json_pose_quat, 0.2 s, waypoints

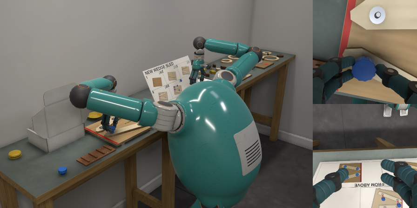R 318 -398 168, 0 0 -100, 0 100 0, 49, tips 0 -34 146, 12 32 147, -12 32 147. L 449 161 63, 0 0 -100, 18 -98 0, 29, tips 0 23 145, 12 -23 147, -12 -23 147. Base. Camera -727 1209 865, 59 -70 -40, -76 -64 0
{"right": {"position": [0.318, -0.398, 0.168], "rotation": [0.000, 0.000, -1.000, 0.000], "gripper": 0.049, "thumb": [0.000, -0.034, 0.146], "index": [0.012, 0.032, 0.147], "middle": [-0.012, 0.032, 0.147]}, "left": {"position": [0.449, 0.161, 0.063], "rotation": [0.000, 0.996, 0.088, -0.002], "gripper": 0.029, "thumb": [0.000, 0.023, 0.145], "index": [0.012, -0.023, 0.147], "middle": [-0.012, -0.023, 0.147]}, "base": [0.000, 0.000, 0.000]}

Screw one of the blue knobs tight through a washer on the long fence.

{"right": {"thumb": [0.000, -0.033, 0.146], "index": [0.012, 0.033, 0.147], "middle": [-0.012, 0.033, 0.147]}, "left": {"position": [0.447, 0.160, 0.063], "rotation": [0.000, 0.985, -0.173, -0.002], "gripper": 0.014, "thumb": [0.000, 0.014, 0.142], "index": [0.012, -0.017, 0.145], "middle": [-0.012, -0.017, 0.145]}}
